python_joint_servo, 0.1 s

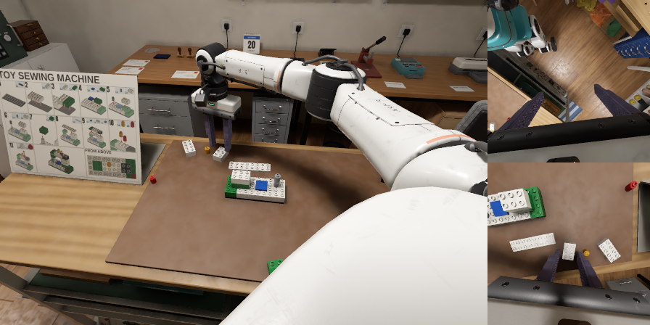R joints 82 40 -82 51 -97 88 -101, 597 -388 919, 0 0 -100, 93 37 0, 43. L joints 2 132 25 95 137 -106 21, 332 376 1275, 0 0 -100, 0 100 0, 128. Torso joints 398. Base. Head -43 43. Camera 131 -56 1372, 54 -50 -68, -68 -73 0
right.servo_j([1.428, 0.694, -1.430, 0.890, -1.690, 1.542, -1.764])
right.gripper.move(0.043)
left.servo_j([0.031, 2.307, 0.429, 1.661, 2.384, -1.849, 0.367])
left.gripper.move(0.128)
torso.move(0.398)
base.move(0.000, 0.000, 0.000)
head.move(-0.748, 0.752)

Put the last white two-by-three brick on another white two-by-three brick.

right.servo_j([1.423, 0.693, -1.430, 0.888, -1.691, 1.534, -1.765])
